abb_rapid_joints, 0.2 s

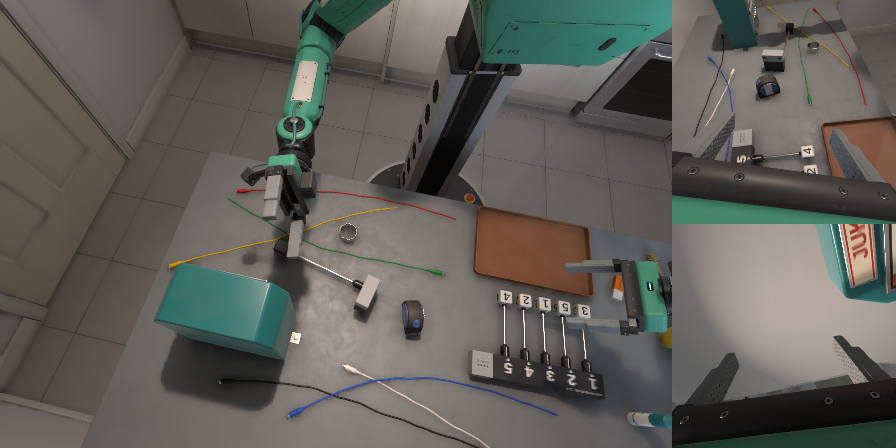R joints -34 23 26 126 -55 3 11, 453 -473 1113, 99 -4 14, 15 22 -96, 110. L joints 27 24 -32 98 84 -83 101, 520 45 1009, -17 -79 -59, -90 37 -24, 110. Torso joints 798. Base. Camera 691 -404 1662, -42 3 -91, 0 100 3
T_ROB_R: MoveAbsJ [-34.4,23.3,25.9,125.6,-54.9,2.9,11.3], vmax, fine, tool0;
T_ROB_R: g_MoveTo 110.0;
T_ROB_L: MoveAbsJ [26.8,24.1,-32.3,98.4,83.8,-83.0,100.6], vmax, fine, tool0;
T_ROB_L: g_MoveTo 110.0;
Set_torso [798.3];
Set_base [0.0,0.0,0.0];

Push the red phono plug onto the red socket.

T_ROB_R: MoveAbsJ [-33.7,26.2,22.2,125.5,-41.5,-7.2,18.9], vmax, fine, tool0;
Set_base [0.1,0.2,0.0];
